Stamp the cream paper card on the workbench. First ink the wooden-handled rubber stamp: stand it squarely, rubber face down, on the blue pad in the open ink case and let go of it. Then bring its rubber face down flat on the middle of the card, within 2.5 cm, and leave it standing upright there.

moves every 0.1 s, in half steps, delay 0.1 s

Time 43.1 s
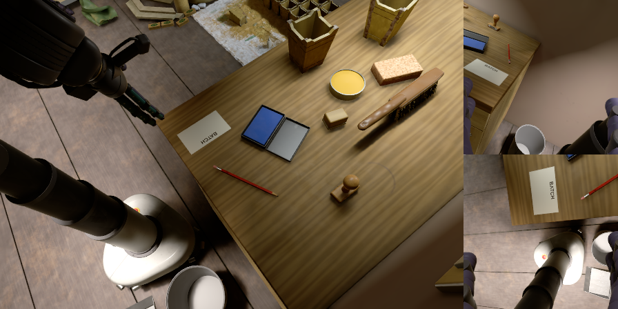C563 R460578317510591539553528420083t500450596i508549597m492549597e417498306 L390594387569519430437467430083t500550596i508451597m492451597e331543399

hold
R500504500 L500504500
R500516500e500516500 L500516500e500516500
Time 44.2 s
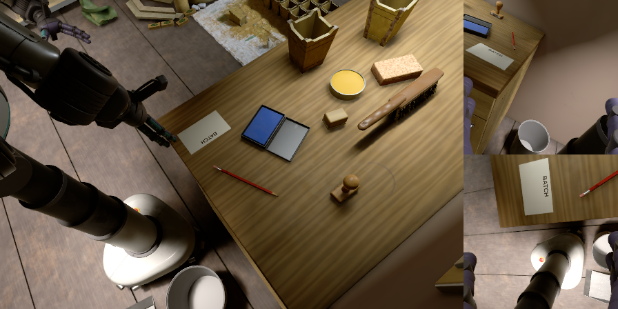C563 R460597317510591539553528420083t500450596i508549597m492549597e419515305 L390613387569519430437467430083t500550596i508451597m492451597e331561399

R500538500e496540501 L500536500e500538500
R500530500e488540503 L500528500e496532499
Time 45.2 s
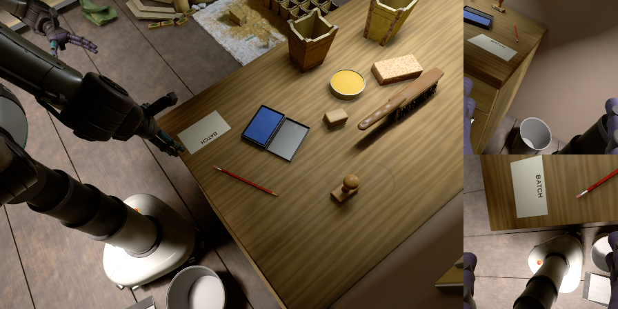C563 R463603316512591539553528420083t500452596i508548597m492548597e420524307 L390619387569519430437467430083t500550596i508451597m492451597e331568399

R574510476501506485500t500510500i500490500m500490500e556524528
R586510473500508482500t500511500i500490500m500490500e563522507
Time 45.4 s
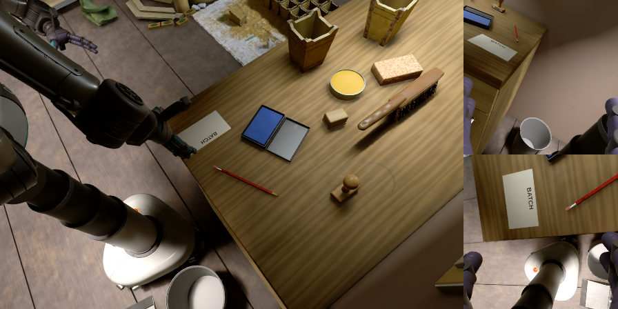C563 R471604314517590539553525419073t500457596i508542597m492542597e426527310 L390619387569519430437467430083t500550596i508451597m492451597e331568399

R590512472501508479500t500507500i500499500m500499500e564518484
R592514472503508477500t500510501i500492501m500492501e564518474
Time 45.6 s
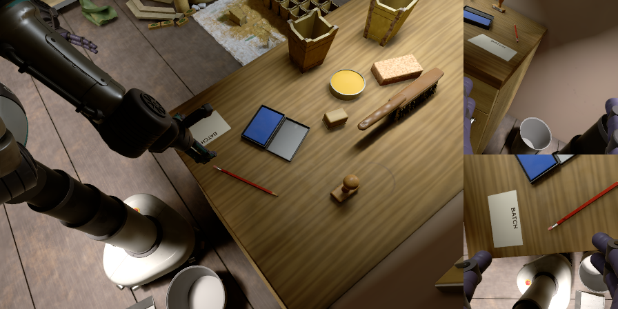C563 R482605311526588539552521417063t500463596i508538597m492538597e433529309 L390619387569519430437467430083t500550596i508451597m492451597e331568399

R592516472502510475500t500494500i500500499m500500499
R592518474500510473500t500496499i500497499m500497499
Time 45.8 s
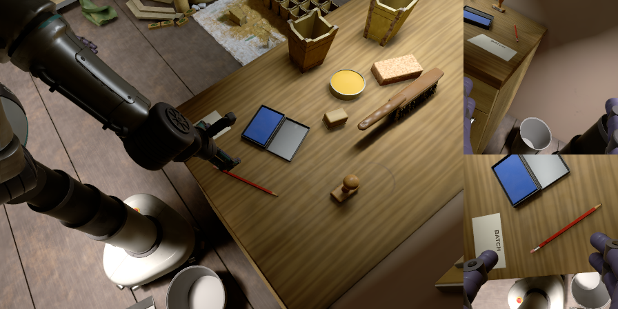C563 R492607308535585539551517416058t500466597i508535598m492535598e440531305 L390619387569519430437467430083t500550596i508451597m492451597e331568399

R593518475500510473500t500499499i500498499m500498499
R591520476502510475500t500504499
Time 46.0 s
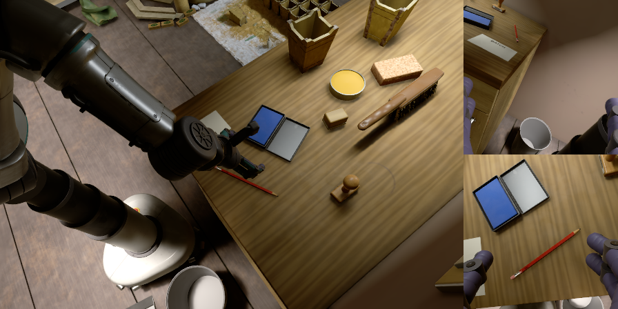C563 R503609305545581537549512414061t500462596i508535597m492535597e447534302 L390619387569519430437467430083t500550596i508451597m492451597e331568399

R591524478502510475500t500513500i500490500m500490500
R592528480502508475500t500529495i500477497m500477497
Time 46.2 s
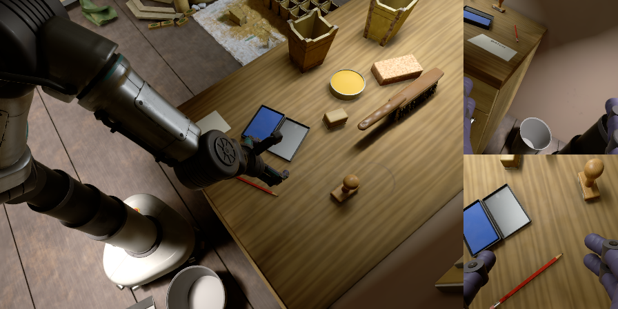C563 R513612302554576536547508412054t500467596i508532597m492532597e453539298 L390619387569519430437467430083t500550596i508451597m492451597e331568399

R590532480503508477500t500499500i500500501m500500501
R585538486501508479500i500508500m500508500
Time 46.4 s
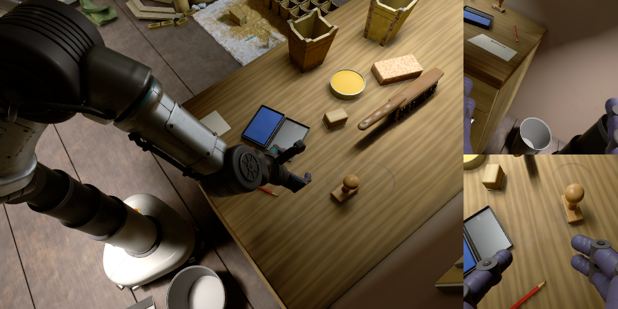C563 R523616300562571535545505411028t500481595i508521596m492521596e459546296 L390619387569519430437467430083t500550596i508451597m492451597e331568399

R580542489500508482500
R566542494501506485500
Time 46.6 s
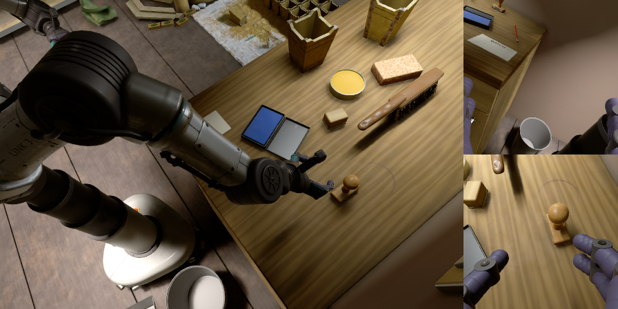C563 R533620299567566533543501409051t500468596i508530597m492530597e464554294 L391619387569519430437467430083t500550596i508451597m492451597e331568399

R551538500502504491500
R534530504501502496500
